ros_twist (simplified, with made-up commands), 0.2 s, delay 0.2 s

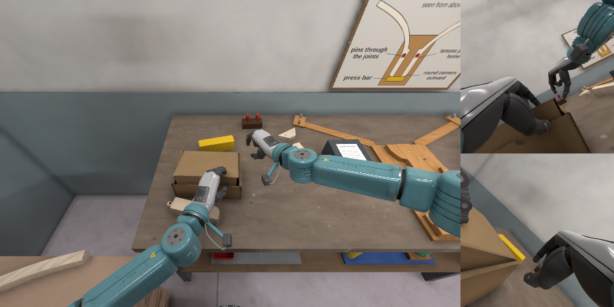R 610 -69 887, 46 30 -84, 75 38 54, 16, tips 15 23 125, 16 64 124, 7 43 74. L 478 20 887, 66 -36 -66, -71 -1 -70, 21, tips 15 -22 124, 15 -72 126, 6 -43 74. Base. Head 0 48. Camera 139 1 1383, 67 0 -74, 0 -100 0

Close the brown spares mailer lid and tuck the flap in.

right_twist: {linear: {x: -0.073, y: -0.215, z: 0.000}, angular: {x: 0.12, y: -0.25, z: -0.37}}
right_gripper: {position: 0.019}
right_thumb: {thumb_x: 0.000, thumb_y: 0.000, thumb_z: 0.000}
right_index: {index_x: 0.000, index_y: 0.000, index_z: 0.000}
right_middle: {middle_x: 0.000, middle_y: 0.000, middle_z: 0.000}
left_twist: {linear: {x: -0.005, y: 0.002, z: -0.060}, angular: {x: 0.00, y: 0.00, z: 0.00}}
left_gripper: {position: 0.018}
left_thumb: {thumb_x: 0.000, thumb_y: 0.000, thumb_z: 0.000}
left_index: {index_x: 0.000, index_y: 0.000, index_z: 0.000}
left_middle: {middle_x: 0.000, middle_y: 0.000, middle_z: 0.000}
cmd_vel: {linear: {x: 0.000, y: 0.000}, angular: {z: 0.00}}
head: {pan: 0.00, tilt: 0.00}
